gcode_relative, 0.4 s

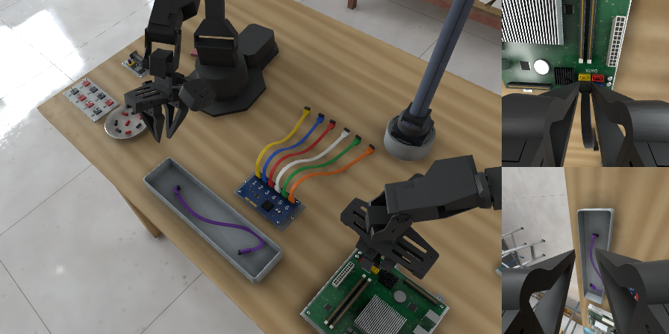R 335 -383 148, 43 5 -90, -90 11 -42, 25. L 310 69 66, -1 1 -100, -16 -99 -1, 13. Camera 608 101 767, -40 -39 -83, -57 81 -11

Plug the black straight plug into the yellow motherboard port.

T1 G91 G1 X0.2 Y0.0 Z0.3
T2 G91 G1 X0.5 Y0.7 Z-1.8 A-0.1 B0.1 C0.1 S8.2
